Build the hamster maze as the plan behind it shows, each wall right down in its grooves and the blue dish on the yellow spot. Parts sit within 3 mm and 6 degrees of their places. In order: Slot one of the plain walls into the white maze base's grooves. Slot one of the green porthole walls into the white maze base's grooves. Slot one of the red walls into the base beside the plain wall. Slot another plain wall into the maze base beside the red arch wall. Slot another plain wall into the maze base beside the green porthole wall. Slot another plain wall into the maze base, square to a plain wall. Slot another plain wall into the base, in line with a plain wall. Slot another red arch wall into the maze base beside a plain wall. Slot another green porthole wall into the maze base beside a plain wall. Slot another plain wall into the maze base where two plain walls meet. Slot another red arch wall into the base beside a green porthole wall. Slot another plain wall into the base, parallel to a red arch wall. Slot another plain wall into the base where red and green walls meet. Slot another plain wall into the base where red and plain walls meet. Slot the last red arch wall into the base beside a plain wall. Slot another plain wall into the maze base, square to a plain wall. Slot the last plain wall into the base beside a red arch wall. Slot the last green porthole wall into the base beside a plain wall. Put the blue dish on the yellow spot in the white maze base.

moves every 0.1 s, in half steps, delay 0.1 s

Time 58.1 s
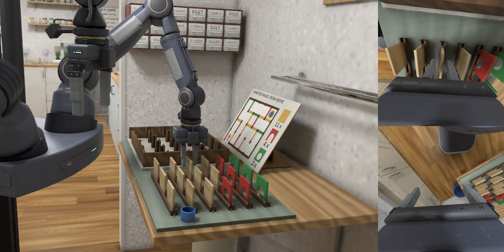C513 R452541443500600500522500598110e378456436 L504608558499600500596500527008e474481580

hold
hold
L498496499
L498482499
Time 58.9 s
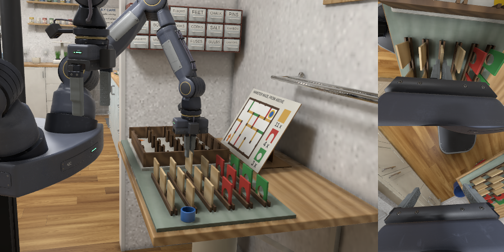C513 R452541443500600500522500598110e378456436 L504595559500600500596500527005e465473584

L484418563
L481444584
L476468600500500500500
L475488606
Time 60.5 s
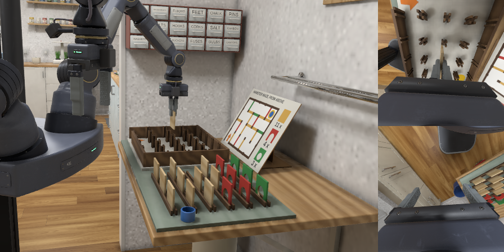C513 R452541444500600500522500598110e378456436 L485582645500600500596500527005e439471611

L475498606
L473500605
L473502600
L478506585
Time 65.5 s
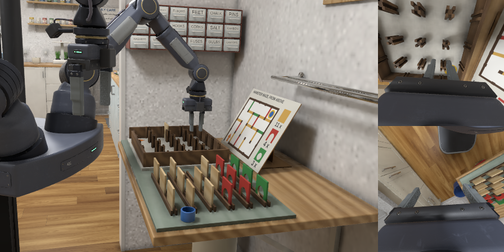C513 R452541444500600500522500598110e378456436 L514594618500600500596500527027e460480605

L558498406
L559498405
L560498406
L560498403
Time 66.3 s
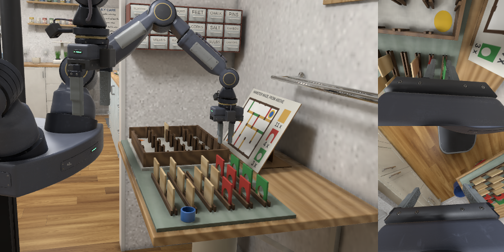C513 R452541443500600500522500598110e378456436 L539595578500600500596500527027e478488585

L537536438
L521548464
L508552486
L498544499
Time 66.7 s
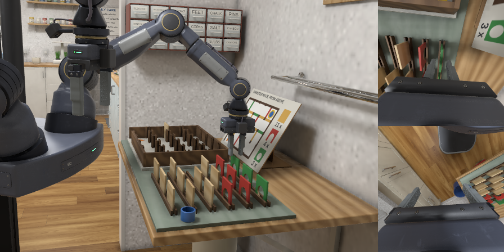C513 R452541443500600500522500598110e378456436 L545604569499600500596500527027e485496580

L496528502
L497512501
hold
hold
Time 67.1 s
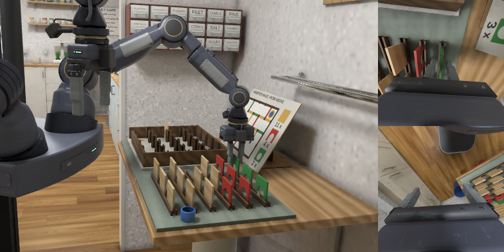C513 R452541443500600500522500598110e378456436 L545608569500600500596500527027e486498580

L500498500500500500473
hold
hold
hold
hold
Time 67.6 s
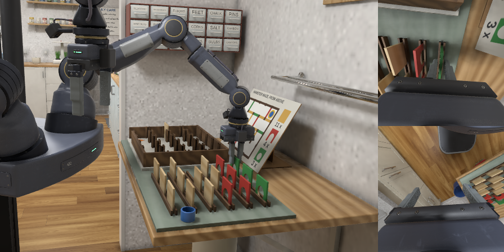C513 R452541443500600500522500598110e378456436 L545608569500600500596500527006e486499580

hold
hold
L497486501
L497470501
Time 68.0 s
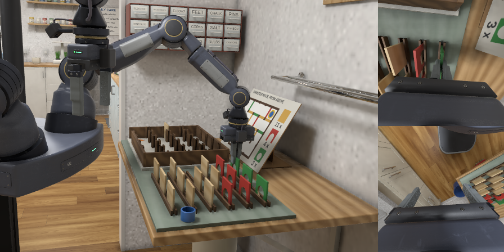C513 R452541443500600500522500598110e378456436 L545607569500600500596500527005e486498580

L496444502500492500500
L495416509500480500500
L490404529500468500500
L481410552500462500500
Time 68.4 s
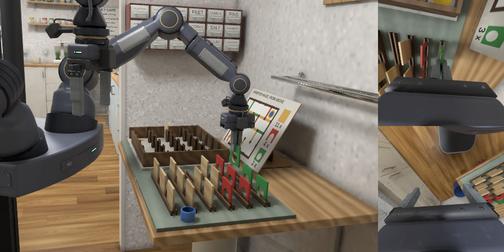C513 R452541443500600500522500598110e378456436 L544592572500600500592500539005e480488581

L472434574500462500500
L466456594500460500500
L463480601500460500500
L463492606500460500500
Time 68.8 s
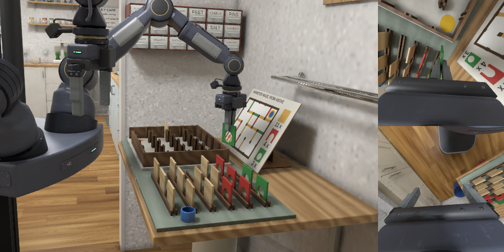C513 R452541443500600500522500598110e378456436 L538582590500600500577500564005e472481588

L463498606500462500500
L462500608500460500500
L460498607500460500500
L460498607500460500500
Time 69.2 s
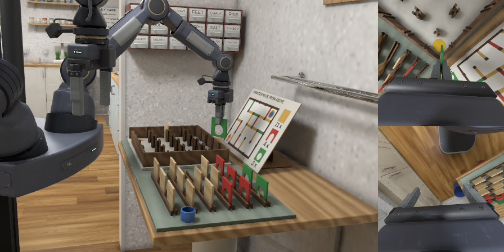C513 R452541443500600500522500598110e378456436 L530582613500600500555500583005e467480596

L463498606500460500500
L463500606500460500500
L462500608502460501500
L460498607502460501500
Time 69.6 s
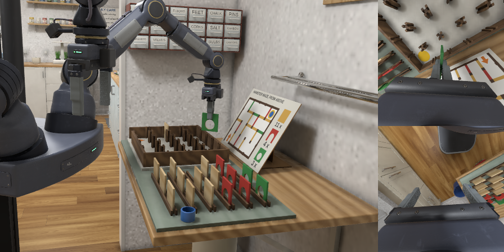C513 R452541444500600500522500598110e378456436 L523582635500600500529500596005e464483603

L461498605500460500500
L460498607500460500500
L462500603500462500500
L463500606501462498500
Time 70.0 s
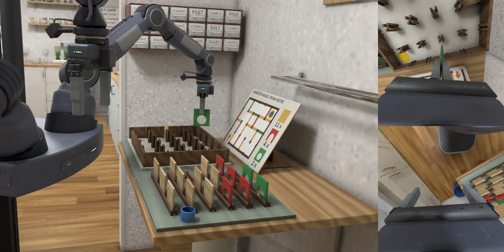C513 R452541444500600500522500598110e378456436 L516582658500600499500501600005e463489611

L468502590501462498500
L473506570502462501500
L482510543502472501500
L493512517500486500500
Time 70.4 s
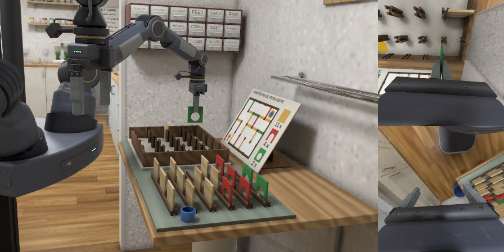C513 R452541444500600500522500598110e378456436 L510584673500600500475500597005e463497618

L497510501
L498506496
L498502496
hold
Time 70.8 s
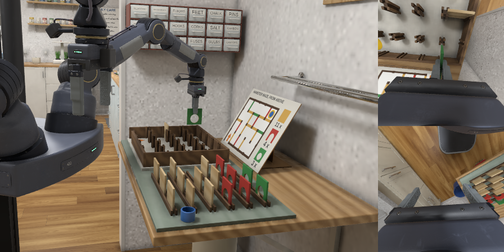C513 R452541444500600500522500598110e378456436 L510586674500600499473501596005e463498619

hold
L498500499
L498506499
L498512499
L498520499
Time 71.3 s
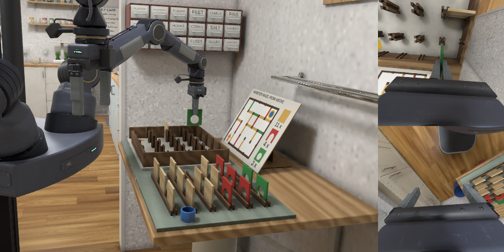C513 R452541444500600500522500598110e378456436 L510588674500600499473501596005e464499619

L498528499
L498532499
L499536497
L499544497
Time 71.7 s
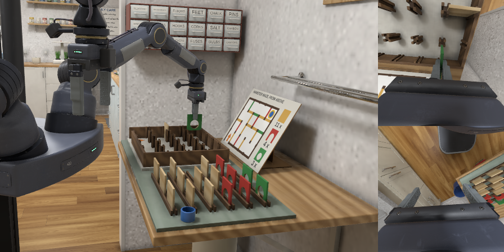C513 R452541444500600500522500598110e378456436 L511595674500600499473501596005e465503620

L498546499
L497542498
L497534498
L498520499
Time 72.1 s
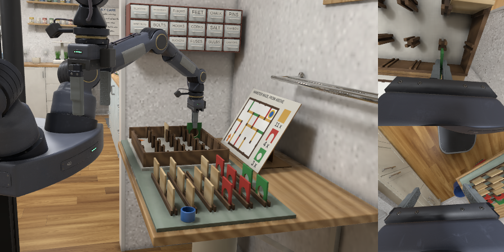C513 R452541444500600500522500598110e378456436 L510604674500600499473500596005e466508621

L498508499501500498514
hold
hold
hold
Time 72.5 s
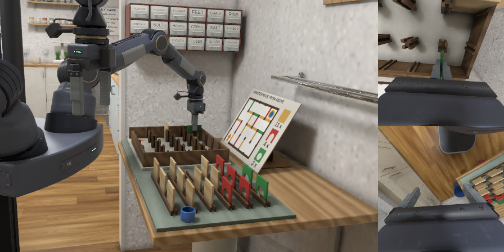C513 R452541444500600500522500598110e378456436 L511605674500600500473500596009e466508621

L498500499
hold
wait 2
L498494499500500500508
L498480499
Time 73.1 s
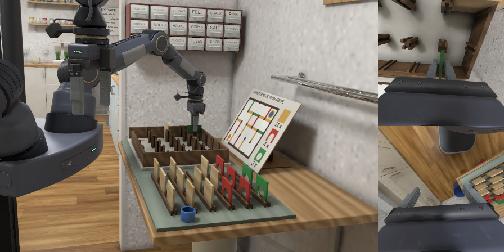C513 R452541444500600500522500598110e378456436 L511606674500600500473500596019e466508621

L498464496500502500500
L498452492500508500500
L501448479500514500500
L508460451500524500500
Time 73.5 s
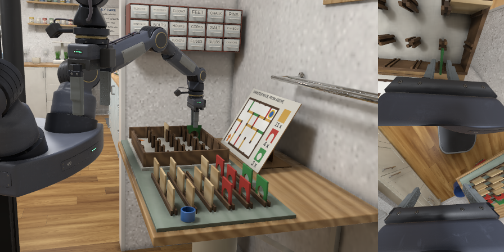C513 R452541444500600500522500598110e378456436 L511598673500600500477500597027e465502620

L515476423500532500500
L518488406500536500500
L518494402500536500500
L516496402500536500500
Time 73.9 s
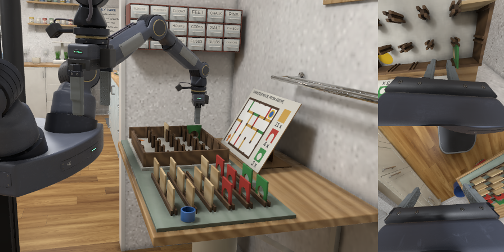C513 R452541444500600500522500598110e378456436 L514594657500600500499500600027e465491612

L516498402500538500500
L517498403500538500500
L519498400500540500500
L519496400500540500500
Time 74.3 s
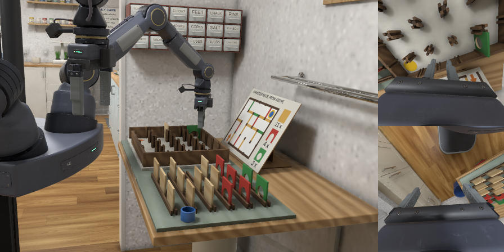C513 R452541444500600500522500598110e378456436 L518594636500600500527500596027e466485605

L517496401500540500500
L516498402500540500500
L517500403500538500500
L517498403500538500500
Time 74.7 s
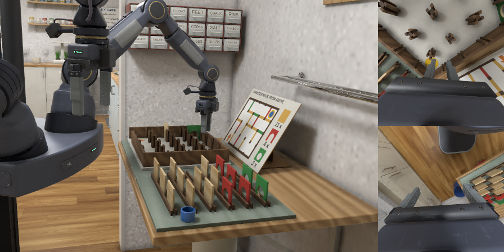C513 R452541443500600500522500598110e378456436 L522594616500600500554500584027e467481598

L517498401499540502500
L517498403498540499500
L518498402498538499500
L517498403500538500500
